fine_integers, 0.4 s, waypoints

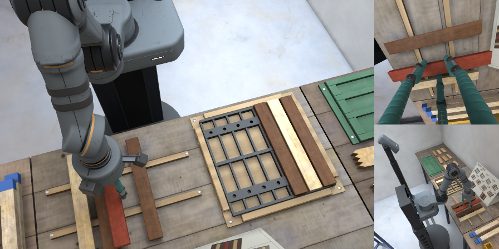R 456 -96 82, 0 -1 -100, 87 50 0, 54. Camera 771 11 918, -46 13 -88, 29 96 -1
45561,-9578,8164,15692,27100,-177,5402

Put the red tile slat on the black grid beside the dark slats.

45616,5068,8201,15726,27152,-38,4344
